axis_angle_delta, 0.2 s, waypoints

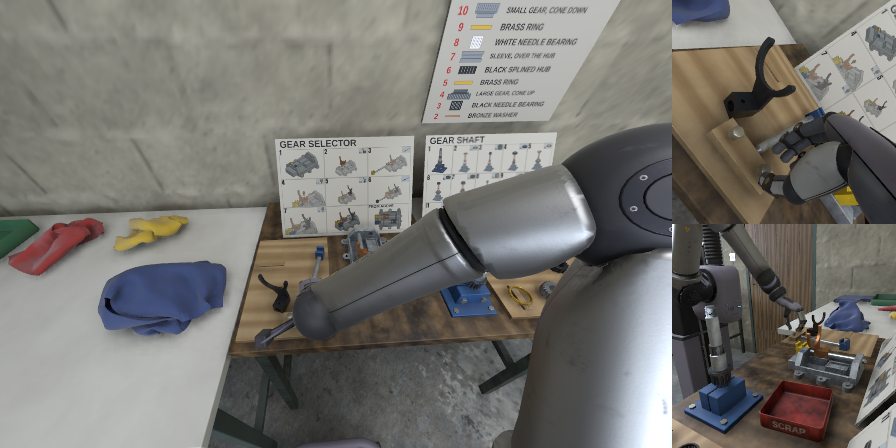R 376 30 58, 0 0 -100, 99 13 0, 22, tips 13 23 104, 18 57 105, 3 58 105, -11 56 102. Base. Camera 134 -7 518, 75 -6 -66, -7 -100 0

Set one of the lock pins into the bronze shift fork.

position: -0.1 0.0 -1.7; rotation: -0.57 0.82 -0.02 0.4; gripper: 1.9; thumb: 0.0 0.1 0.0; index: 0.0 -0.2 0.0; middle: 0.0 -0.1 0.0; ring: 0.0 0.0 0.0
base: 0.0 0.0 0.0
